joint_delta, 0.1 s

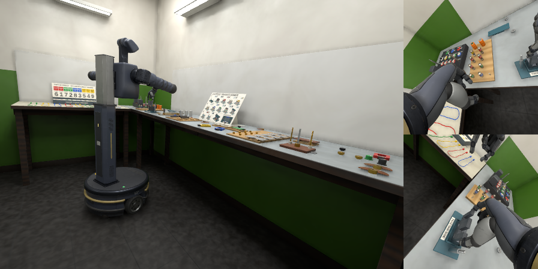R joints 78 5 -76 82 78 -62 -3, 503 167 951, 1 3 -100, 21 98 3, 54, tips 15 1 124, 15 94 126, 7 45 63, -10 42 56, -22 42 51. L joints 78 90 -64 124 73 -75 44, 456 396 1027, 0 -1 -100, -99 -14 0, 19, tips 15 -23 124, 15 -71 125, 7 -44 75, -10 -40 66, -22 -39 60. Torso joints 650. Base. Camera -948 -1437 1025, 83 52 -19, 54 -84 8

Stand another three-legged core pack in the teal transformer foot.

R501500500501500499501484t501519500i501483501r500499501l500500500 L500500500501500500500500t500500500i500500500m500500500r500500500l500500500 B500500500
